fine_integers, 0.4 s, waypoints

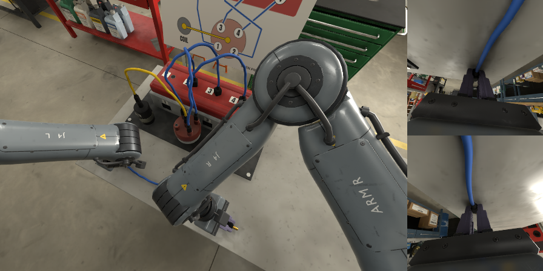R 206 -85 19, -38 -49 -79, 79 -61 0, 14. L 499 289 20, 36 50 -78, -81 59 1, 15. Base. Head -10 64. Camera 221 -11 636, 43 -8 -90, -17 -98 0
20576,-8518,1937,24438,12102,-8458,1390,49927,28877,1994,-11396,22459,4041,1476,0,0,0,-1749,11159

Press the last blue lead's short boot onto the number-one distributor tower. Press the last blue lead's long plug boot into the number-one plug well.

25342,-8124,13232,25116,13559,-4038,0,53998,29277,11241,-13059,24164,-901,0,27,-1,0,-1772,11159
